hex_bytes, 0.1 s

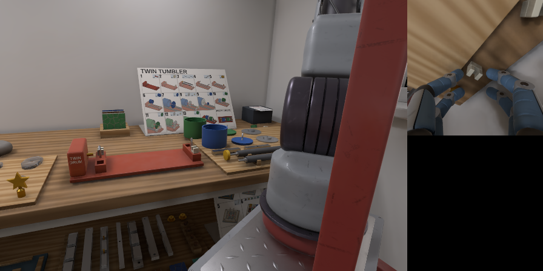R 503 255 894, 24 96 -14, 48 0 88, 37, tips 18 -27 147, 18 27 147, -18 27 146, -18 -27 146. Base. Camera 290, 1 28 96, 100 -3 0

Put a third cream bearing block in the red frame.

801802809800800800B2D800800800800800800800800800800800800800800800
